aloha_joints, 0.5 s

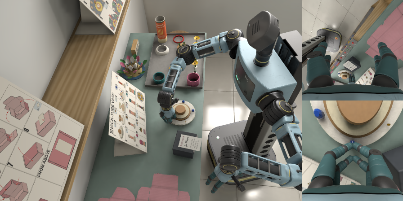R joints 71 19 -81 79 -108 89 116, 505 -50 45, 0 0 -100, -55 84 0, 0, tips 19 -6 131, 19 6 132, -19 7 131, -19 -5 131. L joints 116 88 -88 108 -80 115 39, 368 430 297, 0 0 -100, 96 28 0, 112, tips 19 66 131, 19 -66 131, -19 -66 131, -19 66 131. Torso joints 658. Base. Camera 579 726 1362, 0 -58 -81, -97 19 -14
[2.016, 1.530, -1.543, 1.891, -1.394, 2.013, 0.680, 1.00, 0.019, 0.066, 0.131, 0.019, -0.066, 0.131, -0.019, -0.066, 0.131, -0.019, 0.066, 0.131, 1.235, 0.324, -1.419, 1.374, -1.893, 1.549, 2.021, 0.00, 0.019, -0.006, 0.131, 0.019, 0.006, 0.132, -0.019, 0.007, 0.131, -0.019, -0.005, 0.131, 0.658, 0.000, 0.000, 0.000]

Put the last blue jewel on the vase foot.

[2.019, 1.533, -1.541, 1.894, -1.392, 2.016, 0.682, 1.00, 0.019, 0.066, 0.131, 0.019, -0.066, 0.131, -0.019, -0.066, 0.131, -0.019, 0.066, 0.131, 1.279, 0.586, -1.345, 1.677, -1.811, 1.653, 2.065, 0.14, 0.019, -0.019, 0.131, 0.019, 0.019, 0.131, -0.019, 0.019, 0.131, -0.019, -0.019, 0.131, 0.657, 0.000, 0.000, 0.000]
